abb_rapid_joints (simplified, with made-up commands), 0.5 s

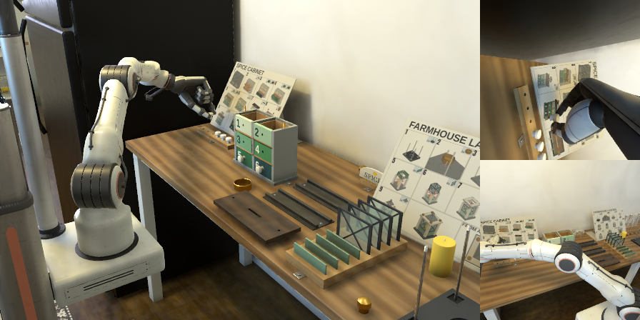R joints -56 49 56 -86 77 22, 668 504 109, 39 -57 -73, 90 41 16, 5, tips 21 48 176, 23 86 178, 10 64 89, -14 60 80, -31 59 72. Torso joints 363. Base. Camera -218 -1162 694, 48 78 -39, 85 -53 -2
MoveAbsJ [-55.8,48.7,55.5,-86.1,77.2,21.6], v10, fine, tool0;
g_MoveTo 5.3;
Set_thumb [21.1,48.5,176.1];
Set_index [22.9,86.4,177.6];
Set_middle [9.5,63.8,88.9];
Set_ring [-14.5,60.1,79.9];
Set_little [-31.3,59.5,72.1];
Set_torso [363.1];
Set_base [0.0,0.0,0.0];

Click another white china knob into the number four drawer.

MoveAbsJ [-57.8,36.0,79.3,-102.3,82.2,53.4], v200, fine, tool0;
g_MoveTo 0.0;
Set_thumb [23.2,64.5,171.6];
Set_index [24.9,71.4,173.0];
Set_middle [9.5,64.0,88.6];
Set_ring [-14.1,59.7,80.4];
Set_little [-30.8,59.5,71.8];
Set_base [-0.1,0.2,0.0];
